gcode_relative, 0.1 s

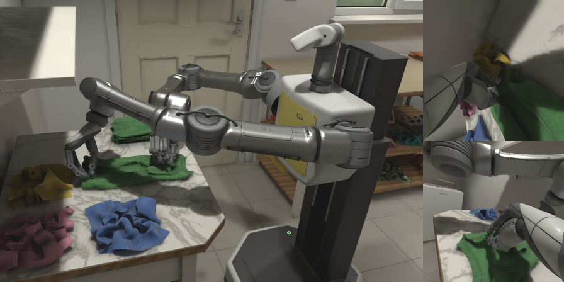R 525 -45 837, 6 61 -79, 71 52 47, 4, tips 17 41 134, 25 62 135, 6 61 135, -11 62 131. L 765 -51 829, -14 47 -87, -99 1 16, 2, tips 17 -42 134, 25 -59 135, 6 -60 136, -11 -60 132. Base. Camera 730 913 1457, -29 -82 -49, -95 31 5

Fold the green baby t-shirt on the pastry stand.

T1 G91 G1 X-0.3 Y-1.5 Z-0.4 A-0.9 B0.2 C0.0 S11.3
T1 M100 (ring) 0.0 1.9 0.0
T2 G91 G1 X0.4 Y-0.3 Z-0.1 A-0.4 B-0.1 C0.0 S8.0
T2 M100 (index) -0.2 -1.0 -0.1
T2 M100 (middle) 0.0 -1.5 0.1
T2 M100 (ring) 0.0 -1.1 0.0
